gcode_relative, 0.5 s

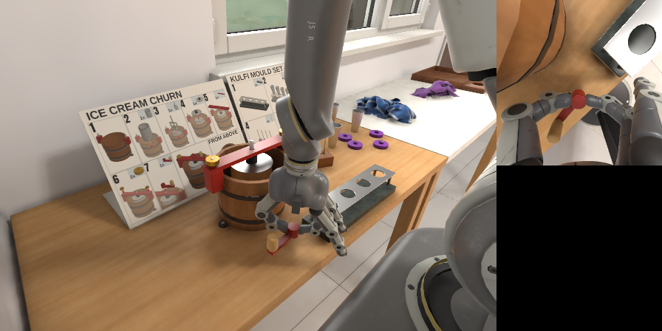R 378 -133 55, 6 -9 -99, -81 -59 0, 19, tips 0 -24 157, 30 103 173, 0 19 159, -30 100 174. Camera 102 248 503, 63 -57 -52, -67 -74 -1

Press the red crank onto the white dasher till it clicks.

G91 G1 X-0.2 Y-0.3 Z86.2 A0.2 B-0.2 C37.4 S4.3
M100 (thumb) 0.0 -1.1 0.5
M100 (index) 0.0 -4.9 1.6
M100 (middle) 0.0 1.0 1.0
M100 (ring) 0.0 -1.5 0.7
